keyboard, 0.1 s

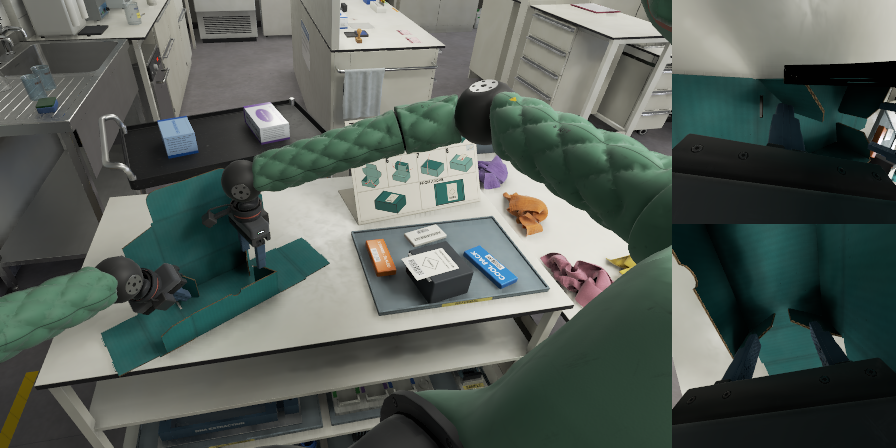R -188 687 740, -1 100 0, -62 0 78, 66. L -342 743 657, 28 80 53, 75 -53 39, 0. Base. Camera 774, 1 62 78, 100 -2 0

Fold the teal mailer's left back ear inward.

R> z2 L> a1 w5 j1
